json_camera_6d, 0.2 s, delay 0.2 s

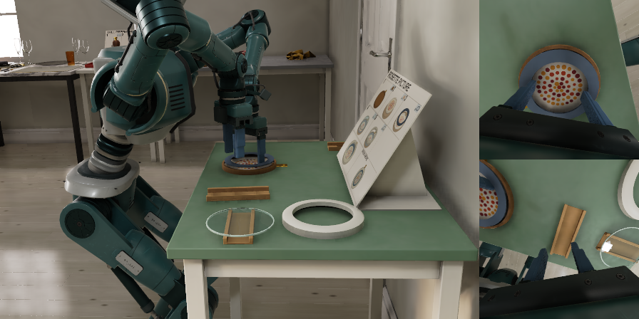R -13 -23 1276, 3 96 28, 50 23 -84, 46. L 28 -9 1508, 4 95 30, -70 -19 69, 87. Base. Camera 468, -4 -95 -29
{"right": {"position": [-0.013, -0.023, 1.276], "rotation": [0.868, -0.169, 0.467, 0.496, 0.231, -0.837], "gripper": 0.046}, "left": {"position": [0.028, -0.009, 1.508], "rotation": [-0.718, 0.233, -0.656, -0.695, -0.186, 0.694], "gripper": 0.087}, "base": [0.000, 0.000, 0.000]}

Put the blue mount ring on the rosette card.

{"right": {"position": [-0.013, -0.023, 1.276], "rotation": [0.868, -0.169, 0.467, 0.496, 0.231, -0.837], "gripper": 0.046}, "left": {"position": [0.027, -0.003, 1.510], "rotation": [-0.718, 0.233, -0.656, -0.695, -0.186, 0.695], "gripper": 0.091}, "base": [0.000, 0.000, 0.000]}
